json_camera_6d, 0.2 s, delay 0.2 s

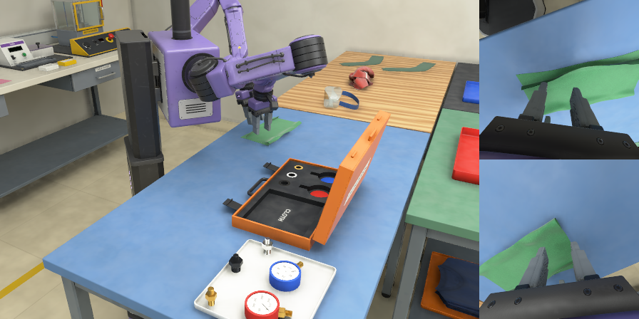R 81 -113 1548, 0 83 55, -84 30 -46, 40. L 62 -155 1629, 25 91 32, 81 -38 44, 40. Base. Camera 643, 0 -90 -45
{"right": {"position": [0.081, -0.113, 1.548], "rotation": [0.545, 0.465, -0.698, -0.838, 0.300, -0.455], "gripper": 0.040}, "left": {"position": [0.062, -0.155, 1.629], "rotation": [-0.524, -0.150, 0.839, 0.815, -0.377, 0.441], "gripper": 0.040}, "base": [0.000, 0.000, 0.000]}

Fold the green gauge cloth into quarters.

{"right": {"position": [0.096, -0.107, 1.535], "rotation": [0.805, 0.444, -0.394, -0.564, 0.367, -0.740], "gripper": 0.040}, "left": {"position": [0.032, -0.135, 1.590], "rotation": [-0.806, -0.040, 0.590, 0.560, -0.372, 0.740], "gripper": 0.040}, "base": [0.000, 0.000, 0.000]}
